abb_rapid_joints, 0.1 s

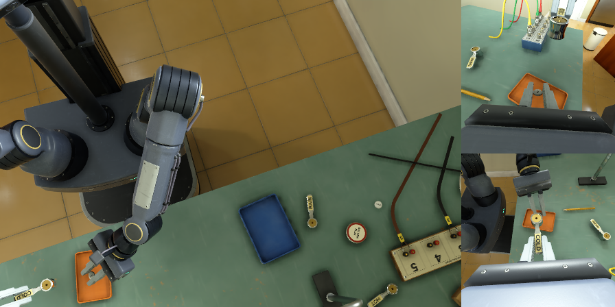R joints -1 19 -6 75 19 93 77, 459 -186 146, -10 62 -78, 99 16 0, 14. L joints -26 23 -4 112 61 28 78, 449 -67 49, 28 -77 -57, -94 -34 0, 19. Torso joints 298. Base. Camera 549 260 1109, -28 8 -96, 27 96 0
T_ROB_R: MoveAbsJ [-1.3,18.8,-5.7,75.4,19.4,93.0,77.5], vmax, fine, tool0;
T_ROB_R: g_MoveTo 14.2;
T_ROB_L: MoveAbsJ [-26.0,23.2,-4.2,112.4,61.0,27.7,77.5], vmax, fine, tool0;
T_ROB_L: g_MoveTo 19.0;
Set_torso [298.0];
Set_base [0.0,0.0,0.0];

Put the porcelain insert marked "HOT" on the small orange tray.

T_ROB_R: MoveAbsJ [-1.3,18.8,-5.7,75.4,19.5,92.9,77.4], vmax, fine, tool0;
T_ROB_R: g_MoveTo 0.0;
T_ROB_L: MoveAbsJ [-25.7,23.4,-4.0,112.6,61.4,27.6,76.9], vmax, fine, tool0;
T_ROB_L: g_MoveTo 17.8;
Set_base [0.2,0.0,0.0];
